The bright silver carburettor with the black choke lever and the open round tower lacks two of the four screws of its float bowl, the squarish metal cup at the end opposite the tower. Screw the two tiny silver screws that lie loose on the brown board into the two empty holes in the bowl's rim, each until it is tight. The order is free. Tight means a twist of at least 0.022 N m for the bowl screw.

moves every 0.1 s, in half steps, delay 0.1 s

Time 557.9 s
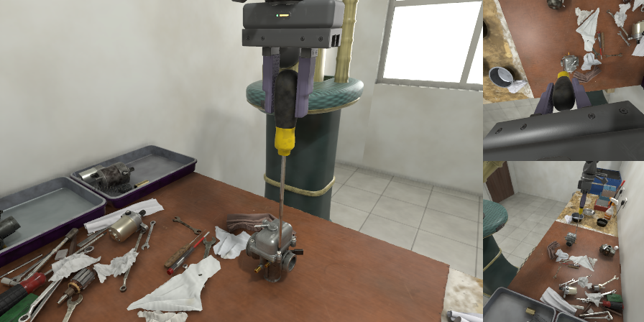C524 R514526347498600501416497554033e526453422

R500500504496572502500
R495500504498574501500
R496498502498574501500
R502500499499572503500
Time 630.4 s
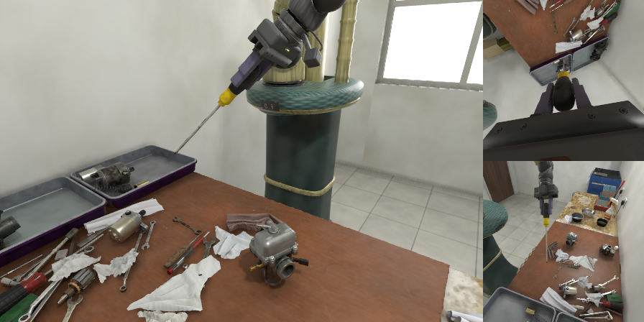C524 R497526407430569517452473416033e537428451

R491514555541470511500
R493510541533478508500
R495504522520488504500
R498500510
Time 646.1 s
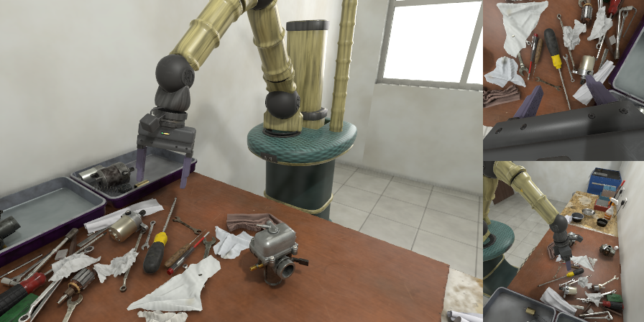C524 R454574391478596484403478502094e509475449

R585482464481534511500
R585496465479536512500
R582502467478534510500
R580502468478532509500
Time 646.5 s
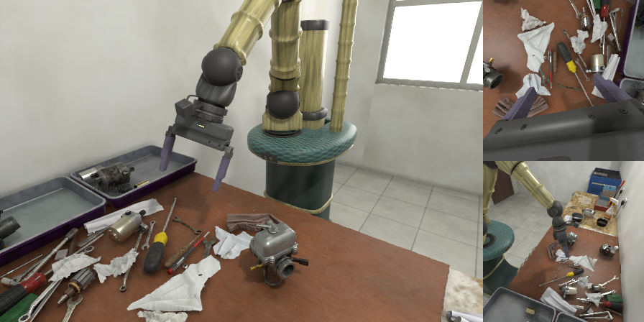C524 R472570383465591478409472530110e527472450

R582502467476532510500e584508490
R585502465475532508500e585514492
R589502464472532507500e598522491
R593502462469534509500e613534490
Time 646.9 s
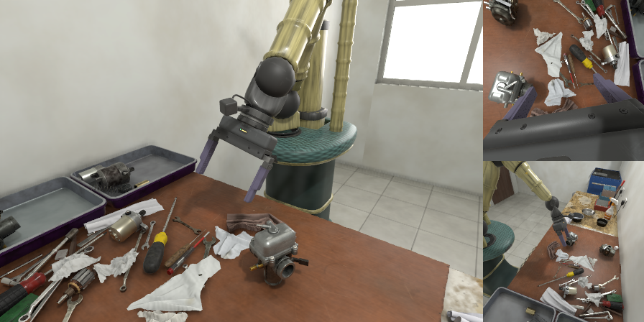C524 R490570376453583472421474556110e546474448

R595502463466534508500e627546492
R597500462465532506500
R593506462465530506500
R585522464467526505500
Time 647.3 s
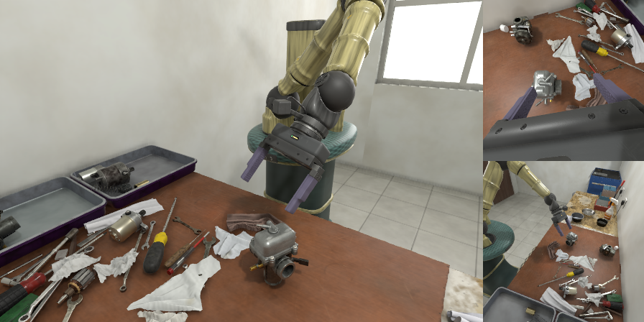C524 R511571367441572465439488578110e572483447

R567540468471520505500
R530558479484512503500
R502568490
R491560495
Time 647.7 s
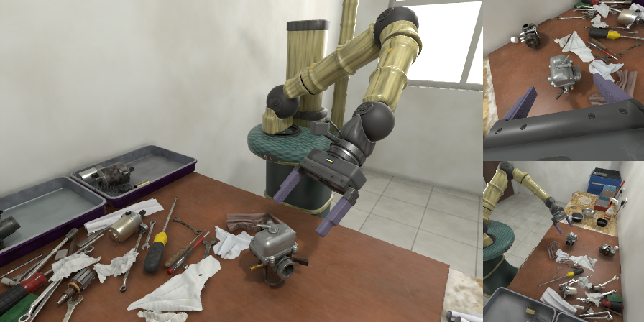C524 R522581362434564461450500586110e593501444

R495540498
R497518499
hold
hold
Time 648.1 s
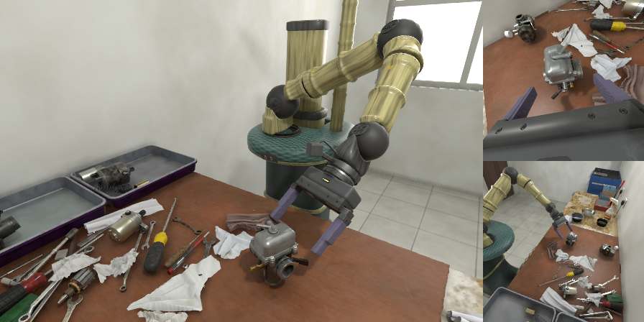C524 R521588361434564461450500586110e595508440

R488512493
R472526484
R463534478
R465532477
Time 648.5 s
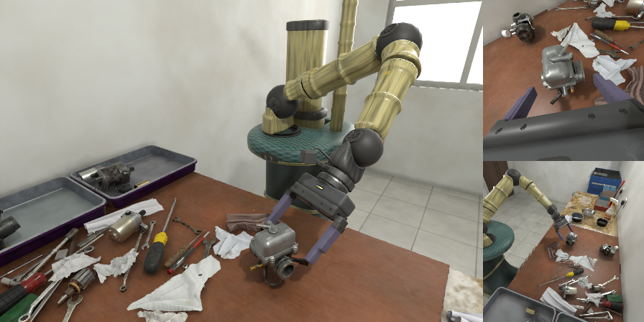C524 R517592359434564462450500586110e593510437

R472528483
R476524487
R480516490
R485512492
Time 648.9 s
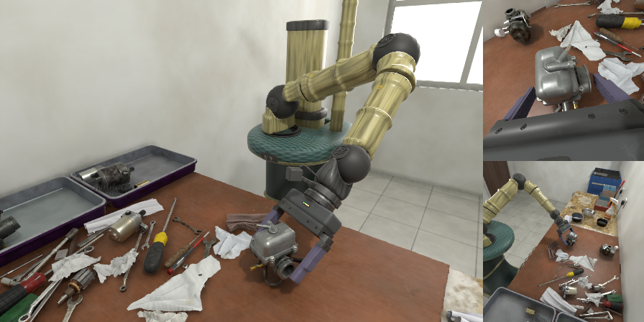C524 R510598355434564462450500586110e589515430

R493508495
hold
hold
R499498503500500500460
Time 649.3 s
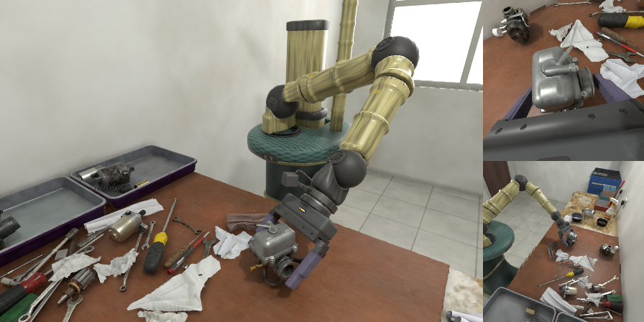C524 R509600354434564461449500586110e588517427

hold
R500498500
hold
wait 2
R500482500
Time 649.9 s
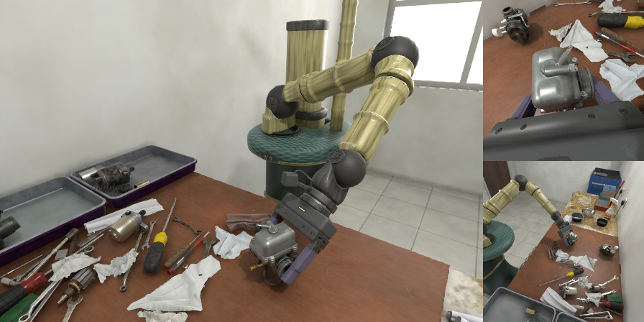C524 R509599354434564462449500586088e588517428

R500464500501498497500
R500458500509488491500
R503462501521478483500
R504474498525470479500
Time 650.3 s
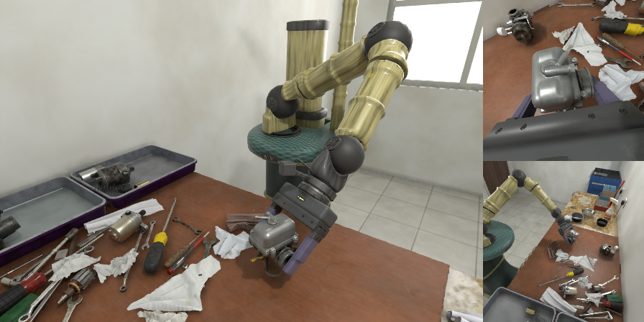C524 R509594354439570461444497583088e583509429

R504482498524464477500
R506488499524462477500
R506488499523462478500
R505490497524462480500
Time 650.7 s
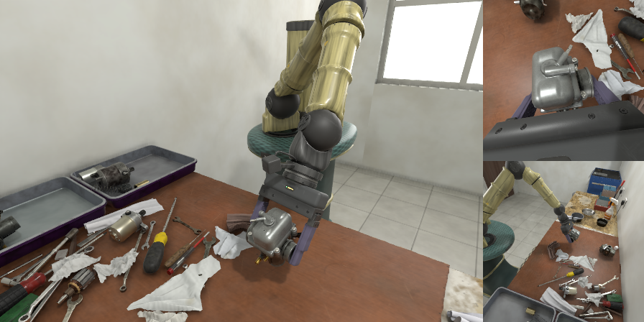C524 R510591354463585464424494564088e555490430

R505490497525460483500
R504492500526460485500
R505494502527462487500
R505496502531462490500
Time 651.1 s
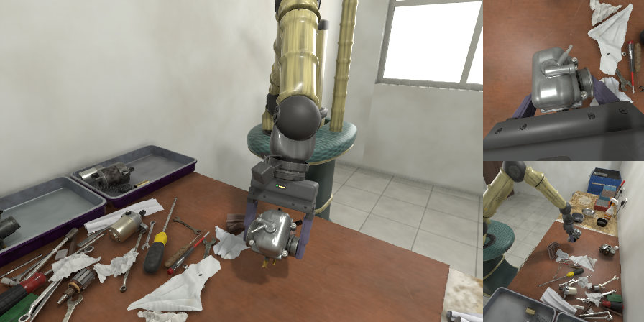C524 R511590354483595474408494538088e531485431

R504498500531462491500
R503500501531462491500
R502500504530462494500
R502498504530462499500
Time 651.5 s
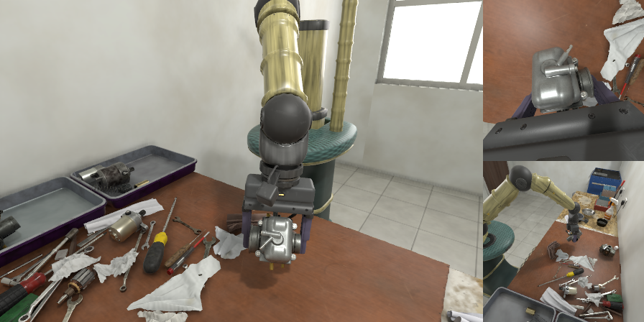C524 R511590354494600495400495508088e519492427

R504496503530462503500
R501498502529462506500
R499498503530462508500
R499498503531464509500
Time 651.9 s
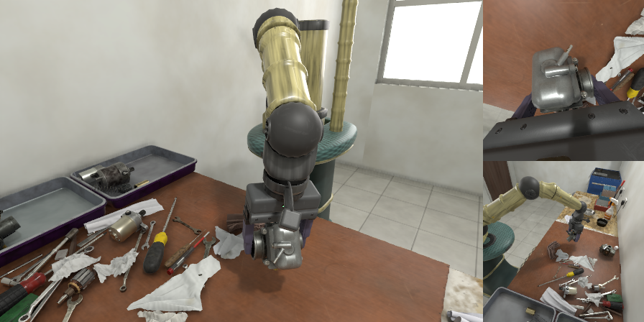C524 R511590355490598516403494477088e518501419

R499498503529464510500
R498500501528462513500
R496500502528462516500
R496502502527462518500
